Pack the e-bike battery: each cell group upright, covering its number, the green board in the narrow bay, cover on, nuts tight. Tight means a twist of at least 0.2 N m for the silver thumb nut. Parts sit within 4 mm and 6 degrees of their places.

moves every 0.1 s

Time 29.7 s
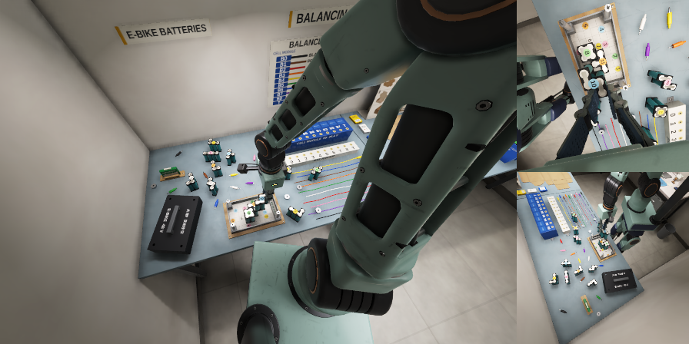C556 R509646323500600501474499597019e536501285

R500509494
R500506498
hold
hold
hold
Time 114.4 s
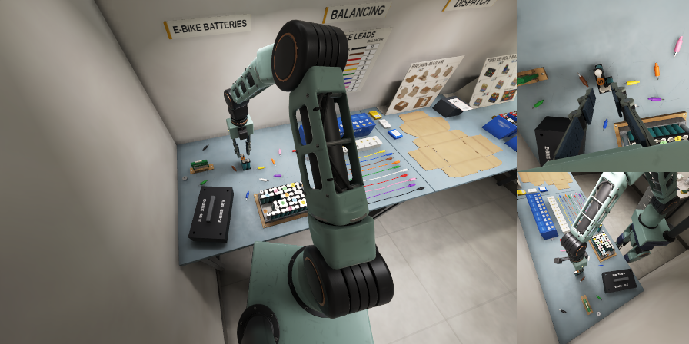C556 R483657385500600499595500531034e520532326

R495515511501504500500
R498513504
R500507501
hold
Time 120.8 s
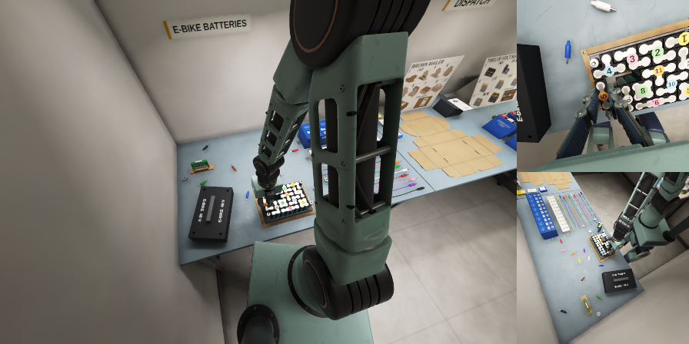C556 R508667323500600500596500527019e522512305

R500503500
hold
hold
R500500500500500500510
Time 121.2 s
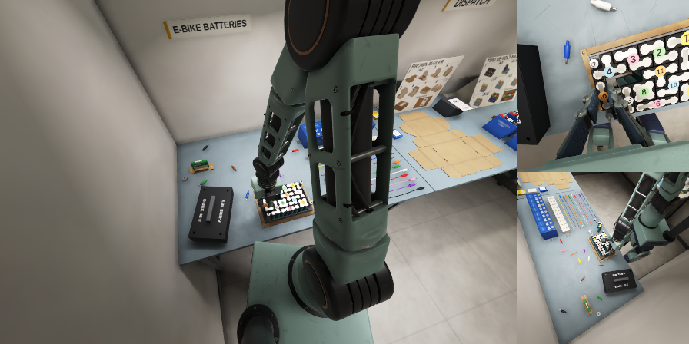C556 R508668323500600500596500527019e521513305

R500500500500500500505
hold
hold
hold
hold
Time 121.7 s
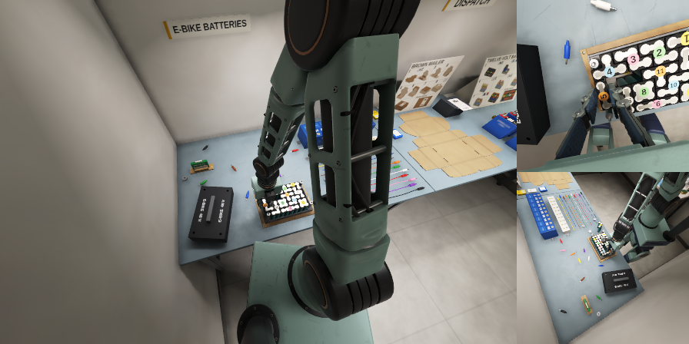C556 R508668323500600500596500527024e521513305

R500493500
R501485500
R503475499
R507470500500498500509
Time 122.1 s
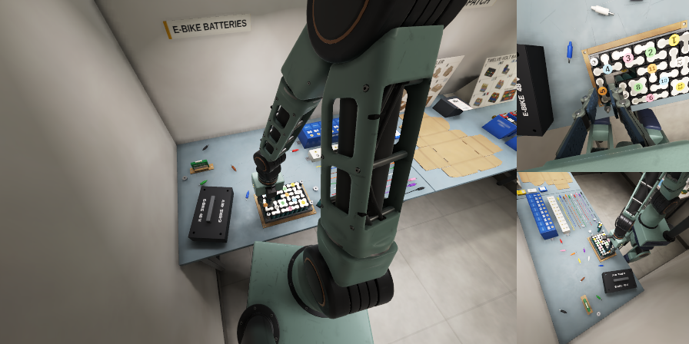C556 R508662323500600500596500527024e525509300

R521474502500493500500
R538485502499488500500
R552494503499484500500
R559499504500482500500
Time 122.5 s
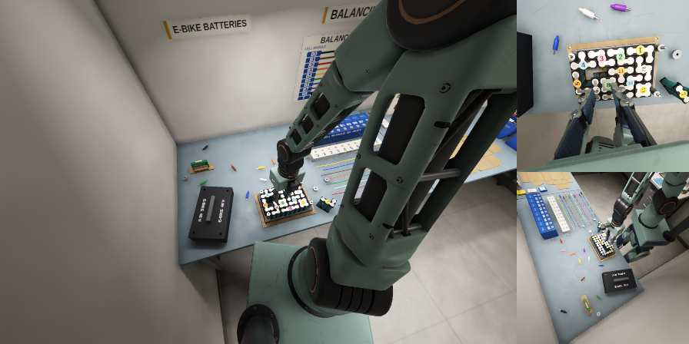C556 R523654324500600500590500543033e538504292

R561501503500481499500
R562501504500480499500e537502494
R562500504500481499500e538503493
R561501503500483499500
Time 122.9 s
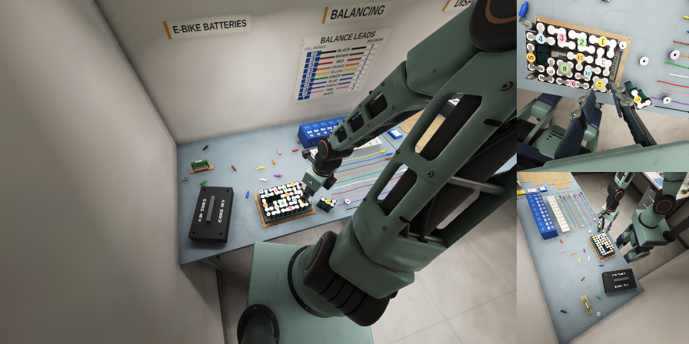C556 R552654326499600500572501569033e555505289

R554502503500485499500
R546504503500488499500
R536509502500492498500
R525514501
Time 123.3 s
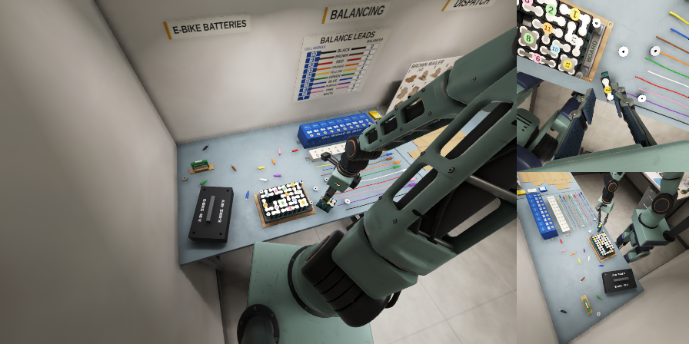C556 R569657327499600500561501579033e567508288

R513514501500499499500
R505511501
R501507500
hold
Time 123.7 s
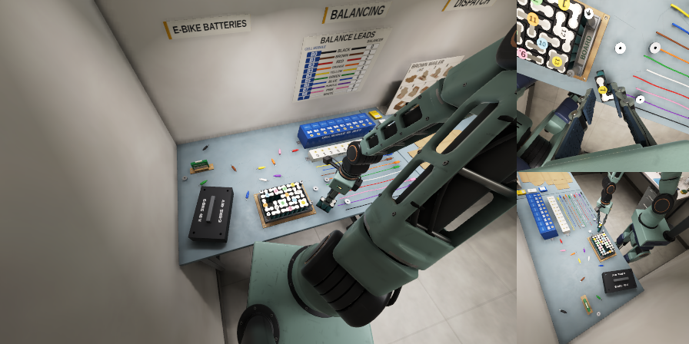C556 R573662327500600500560500580033e571511292

R499500500
hold
hold
hold
R500506500
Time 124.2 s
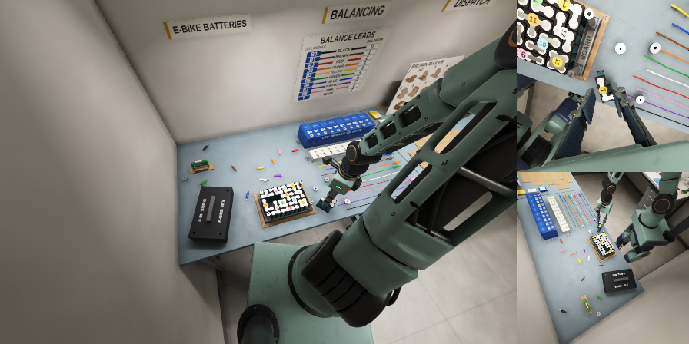C556 R573662327500600500560500580033e570511292

R500512500
R499513500
R499511500
R500506500
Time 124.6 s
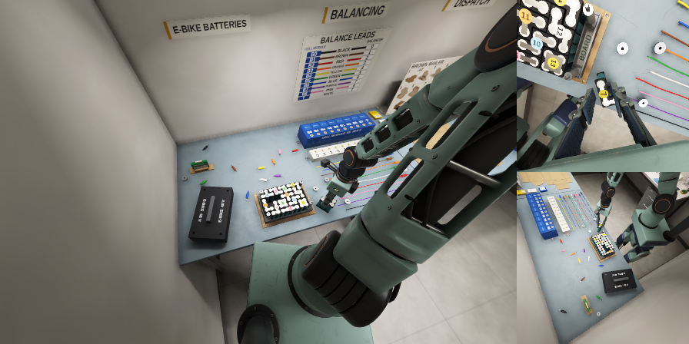C556 R572667327500600500560500580033e571514297

hold
hold
R500500500500500500476
hold
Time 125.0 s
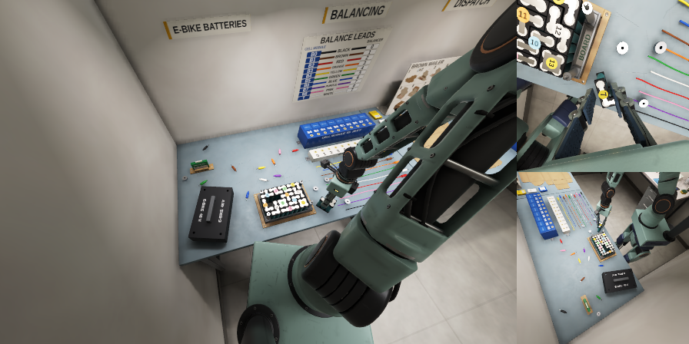C556 R573667327500600500560500580031e571514298

hold
hold
hold
hold
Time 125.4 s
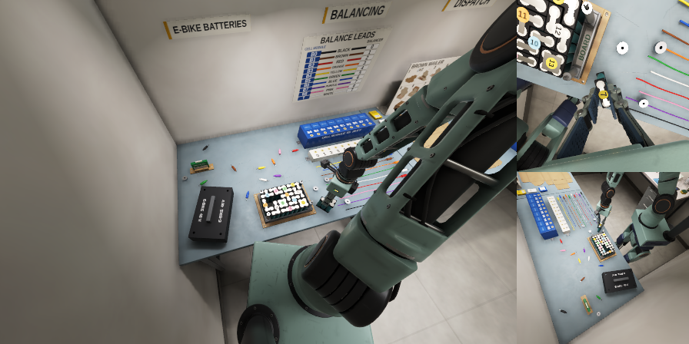C556 R573667327500600500560500580019e571514298

hold
hold
R500493500
R500484500
R500471500
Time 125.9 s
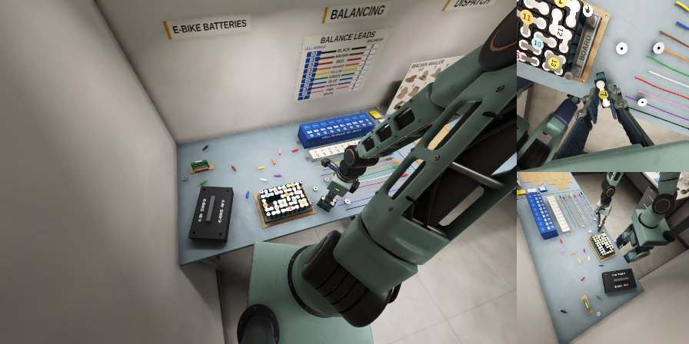C556 R573664327500600500560500580019e571512295

R499460500
R498457499
R494461500500502500500
R484472501500511500500
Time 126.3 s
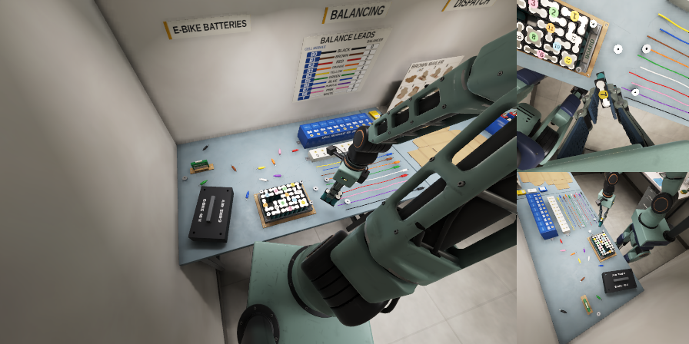C556 R571647327500600500561500579019e563504279

R474483502500522500500
R468492503500532500500
R467497503501540501500
R467499502501543501500
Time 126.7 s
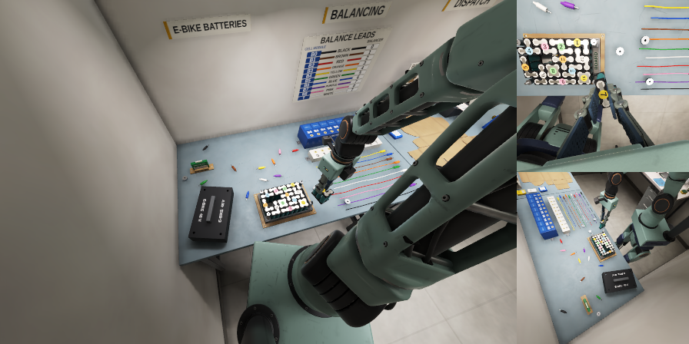C556 R559642328501600500590499544019e553500277

R468499501500543500500
R468500502500544500500
R469500502500544500500
R470500502500544501500
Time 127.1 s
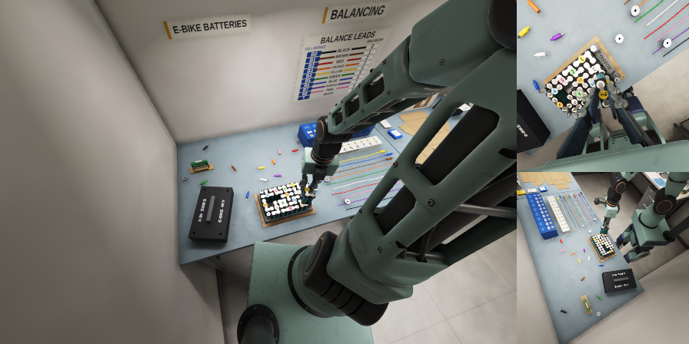C556 R546642329501600500599499488019e546500279

R470499502500544501500
R469499502500543501500
R467500502500543500500
R467501501500541500500
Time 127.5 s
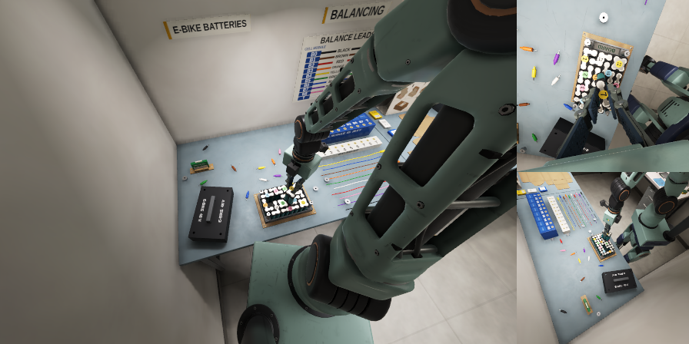C556 R533642330501600499572499430019e540500281

R469501502500536501500
R474503502500527501500
R480507501500518501500
R487509500500509500500
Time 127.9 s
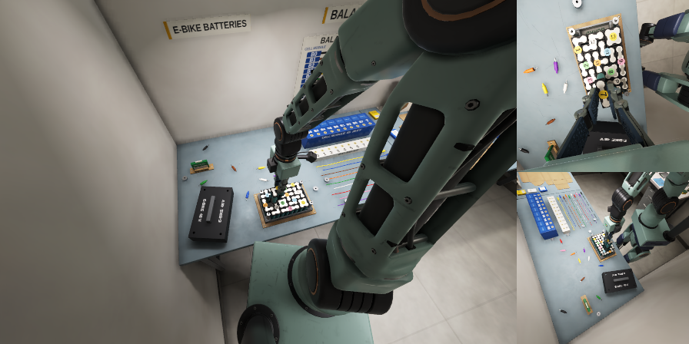C556 R520644330500600499529499404019e536501285

R494509500e501504512
R498506500e504503507
Re502501502
hold
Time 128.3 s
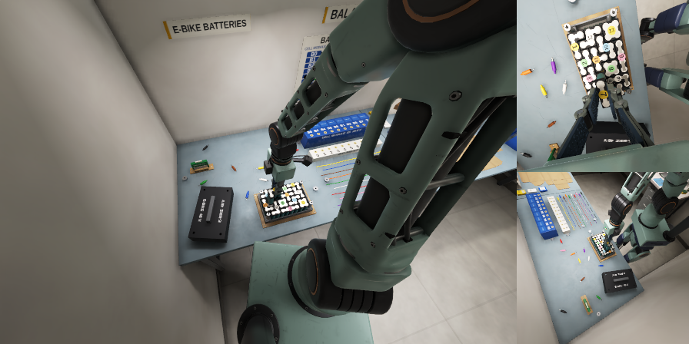C556 R518647330500600499527499404019e536502288

hold
hold
R500502500
R499505500500500501500
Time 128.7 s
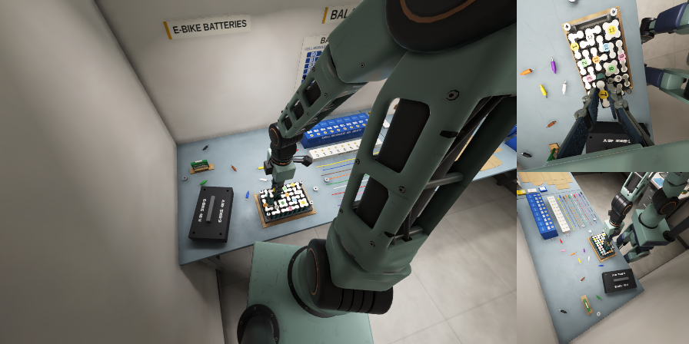C556 R518647330500600499527499404019e536502288

R499508500
R500509500
R500510500
R500512500
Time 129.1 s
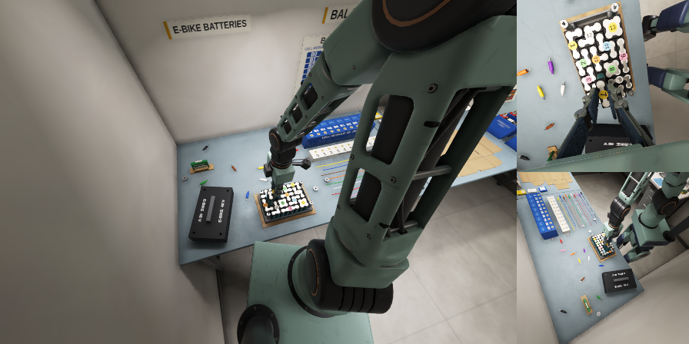C556 R518651330499600499527499404019e536504293

R500517499
R500519499
R500516500
R500512500
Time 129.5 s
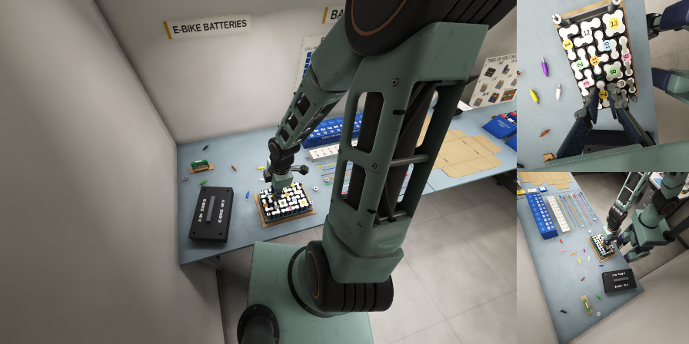C556 R518659330499600499527499404019e534508300

R500511500
R500511500
R500510500
R500507500
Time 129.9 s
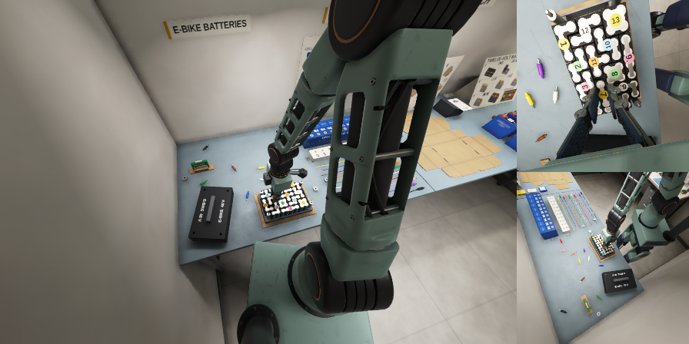C556 R518664330500600499527499404019e532511305

R500503500
hold
hold
R500500499500500500510
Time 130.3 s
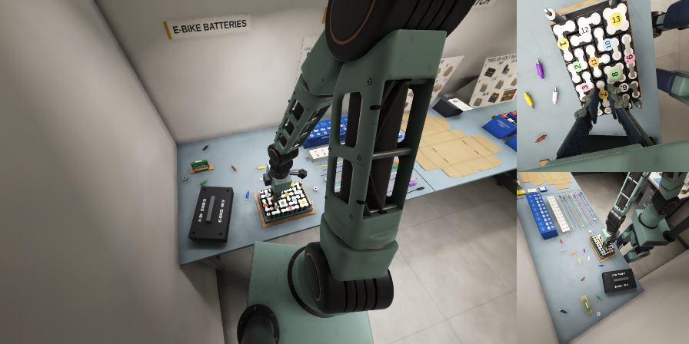C556 R518665330499600499527499404019e531511306

R500500499500500500505
R500500500
hold
hold
hold
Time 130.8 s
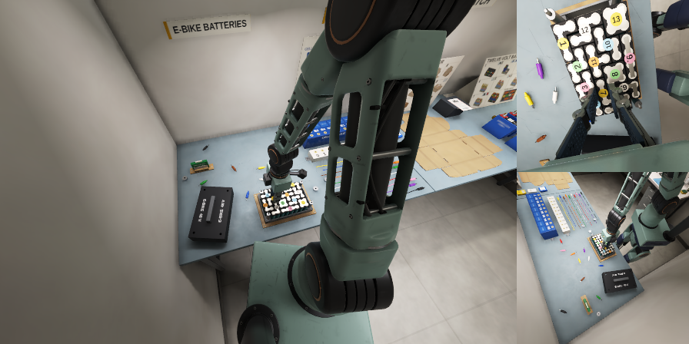C556 R518665330499600499527499404024e531511306

R500494500
R499486500500499500500
R494479503500496500500
R485477508500493500521
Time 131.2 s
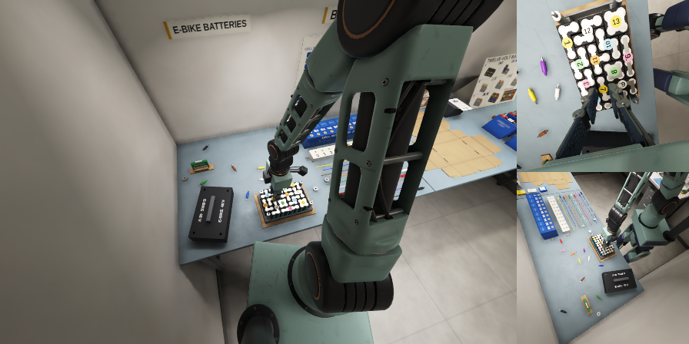C556 R517659331500600499529499404024e533508301

R471483517500487500500
R458492524500481500500
R451498527500477500500e487513520
R450500528500475500500e487517524
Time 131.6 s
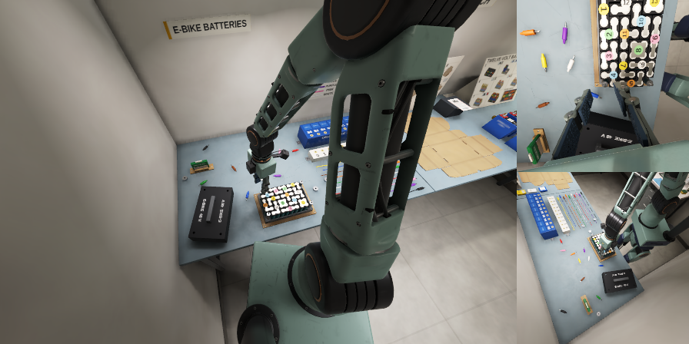C556 R501654340500600499553499415045e529510303

R448500529500473500500e486520526
R448501529501472500500
R448501530501471501500
R448501529501470501500
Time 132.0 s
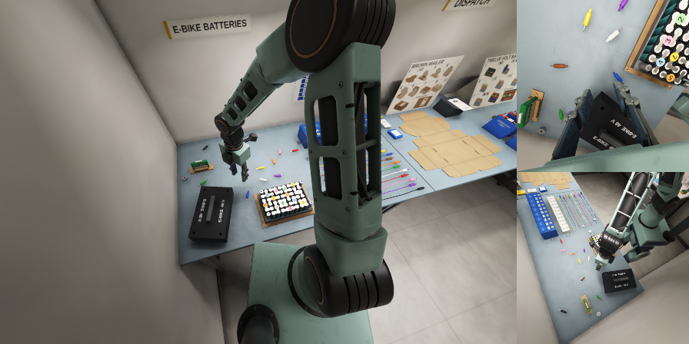C556 R478654353501600499583499445045e522520315

R448501529501470501500
R449501529501471501500
R449500529501472501500
R449500529501474501500
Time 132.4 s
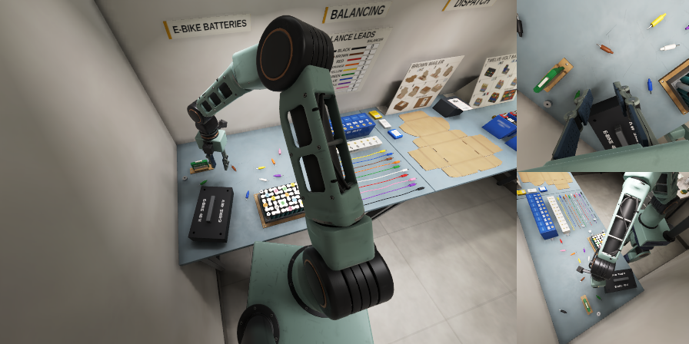C556 R456655366501600499599499486045e513533325

R449501529501476501500e474540518
R452501527501479500500e472542514
R460502524501484500500
R466503519501488501500
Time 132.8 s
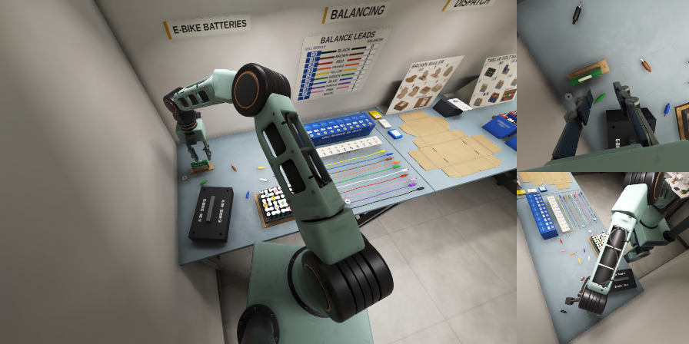C556 R437655376501600499599499516045e500552331

R475507515501492501500
R483511511501496501500
R490513507
R496510503
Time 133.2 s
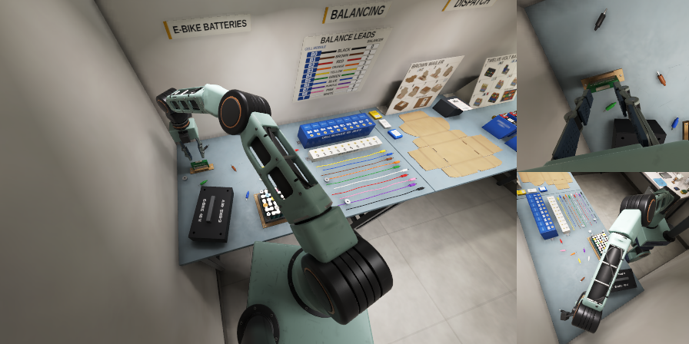C556 R427660382501600499597500526045e492563331

R499505501
R500502500
hold
hold
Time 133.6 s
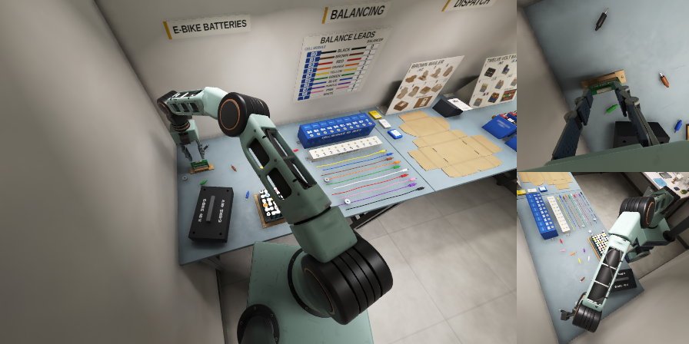C556 R426661382500600500597500526045e492564331

hold
R500503500500499500500
R501506500
R501511500
R501513500
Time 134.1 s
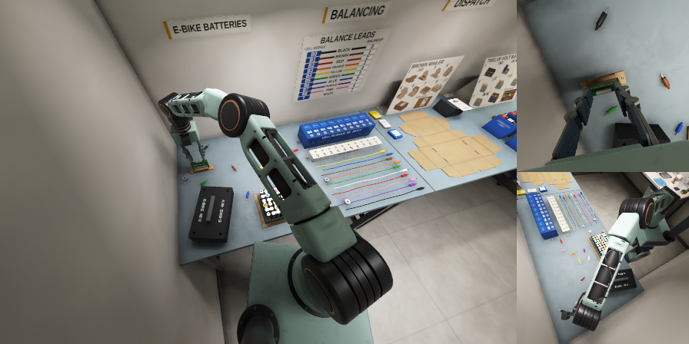C556 R427663382500600500596500527045e492565331

R500511500
R500506500
hold
R500501500
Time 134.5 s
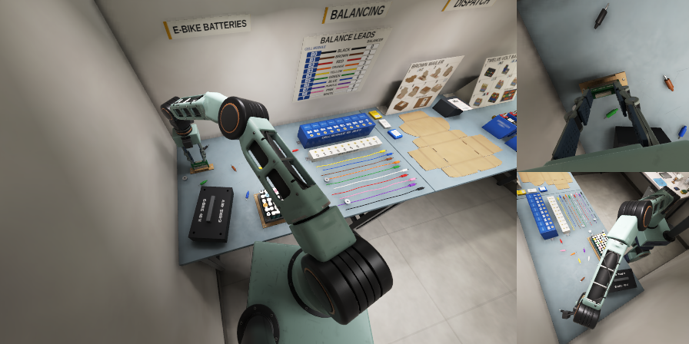C556 R427667382500600500596500527045e492567332

R500501500500499500475
hold
hold
hold
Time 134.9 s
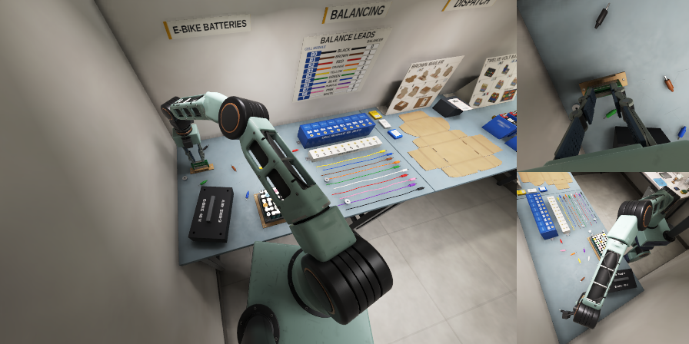C556 R427667382500600500596500528031e492567332

hold
hold
hold
hold
R500494500
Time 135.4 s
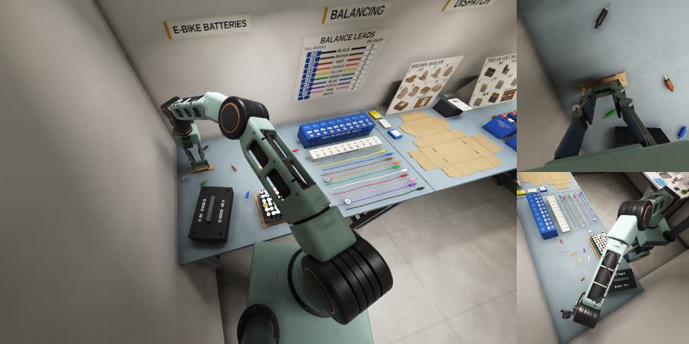C556 R427667382500600500596500528031e492567332

R500485500
R499470501
R500460500
R503457499
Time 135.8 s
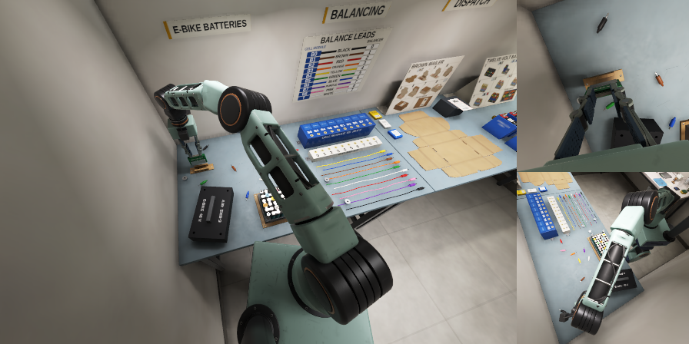C556 R427653382500600500596500528031e493560330

R508462497500501500500
R522473492500505500500e524468499
R538484486499510500500
R551492483499514500500
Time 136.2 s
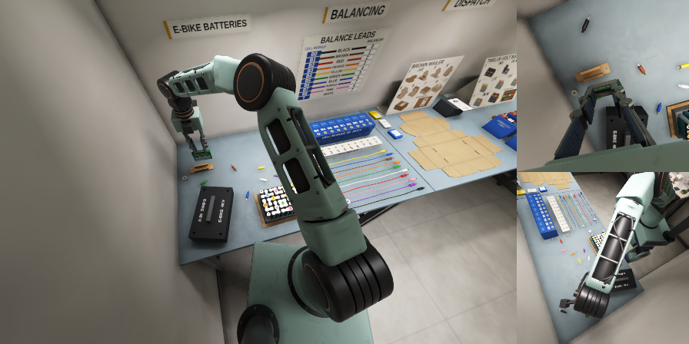C556 R436643379500600501598500520031e503545329

R557497481499517500500
R559499480499519499500
R559500479499521499500
R559500479499523499500e533469480
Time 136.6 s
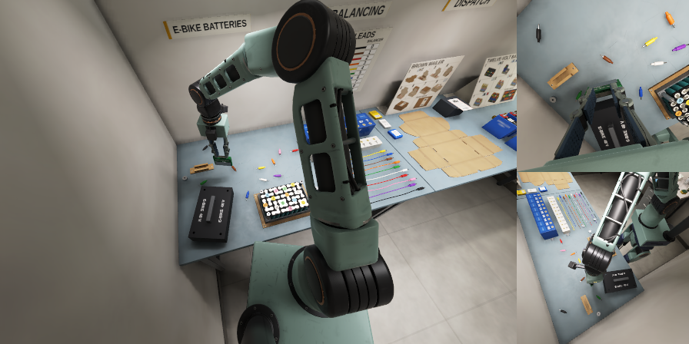C556 R465643369500600501599501487031e520527322

R559500479499524500500
R560500479499525500500
R560500480499526499500
R559500479499526499500
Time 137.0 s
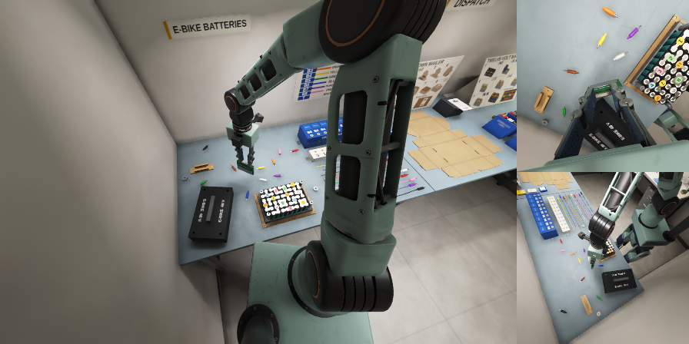C556 R491643360499600501587501450031e532515311

R559500480499526499500
R560500480499525499500
R558499480499524500500
R559500480499523500500e519488477
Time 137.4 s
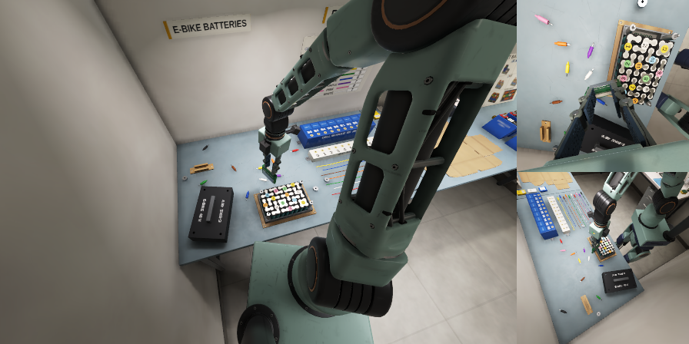C556 R513642352499600500565501424031e540507299

R559500480499522499500e518490478
R559500479499521499500
R556499480500518499500
R549500483500514499500
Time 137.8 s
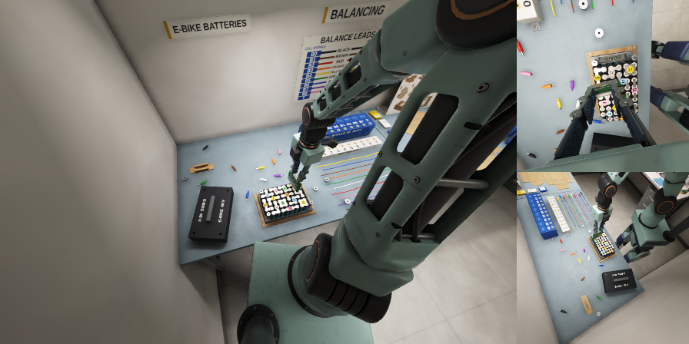C556 R541642342499600500536501407031e547503289

R540501487499511500500
R530504490499507500500
R521507493500504499500
R512510496500502499500
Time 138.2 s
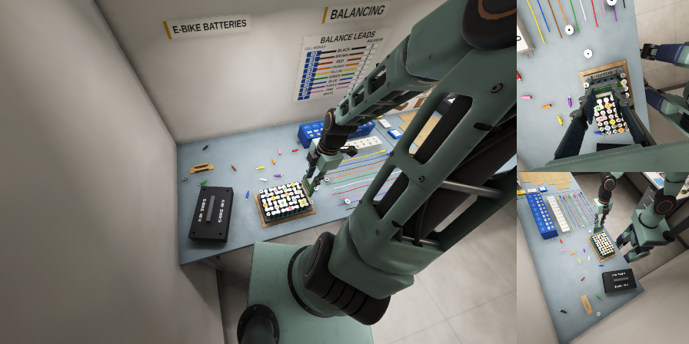C556 R553645338499600500527500404031e551503287

R506510498
R502506499
hold
hold
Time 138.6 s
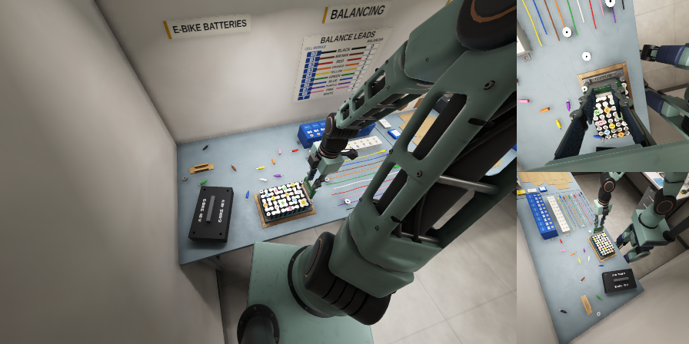C556 R554647337499600500527500404031e552504289

hold
hold
R500504500
R499509500
R499513500
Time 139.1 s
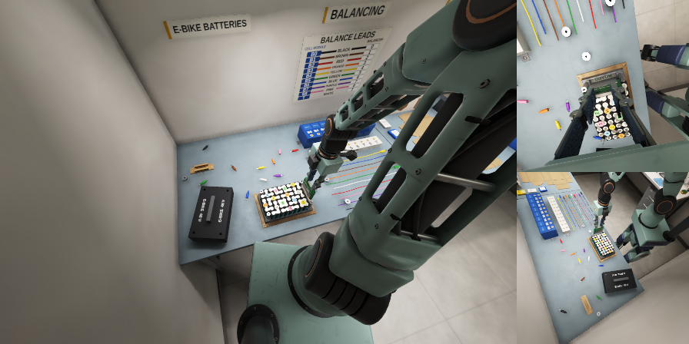C556 R554648337499600500527500404031e552505291

R500516500
R500519500
R500521500
R500520500
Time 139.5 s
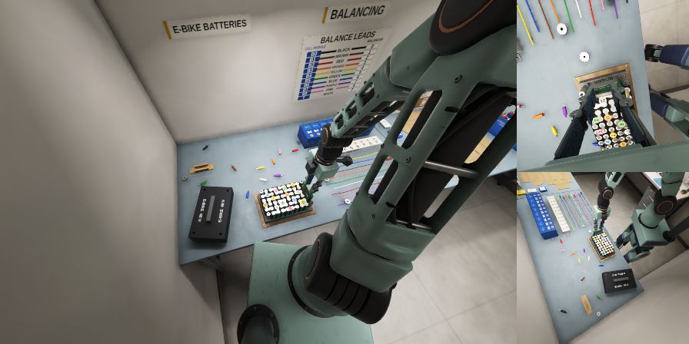C556 R554657337499600499527500404031e554509298

R500517500
R499516500
R500515500
R500512500
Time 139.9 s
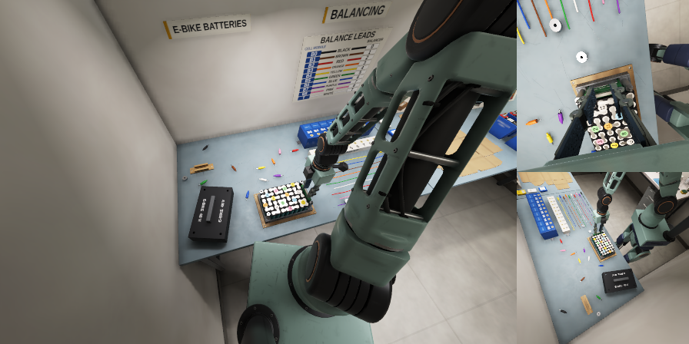C556 R554665337499600499527500404031e554513305

R500507500
R500503500
hold
hold
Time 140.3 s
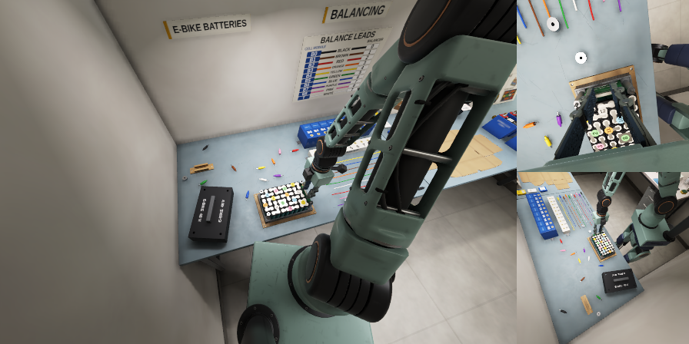C556 R554667337499600500527500404031e554514307

hold
R500500500500500499510
R500500500500500499508
hold
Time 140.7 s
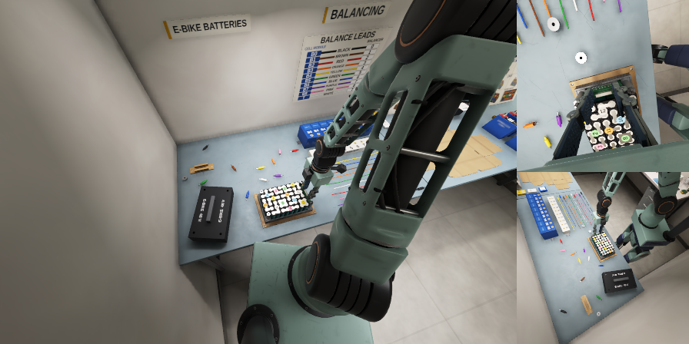C556 R554667337500600500527500404039e553514307

hold
hold
hold
R500492500
R500483500
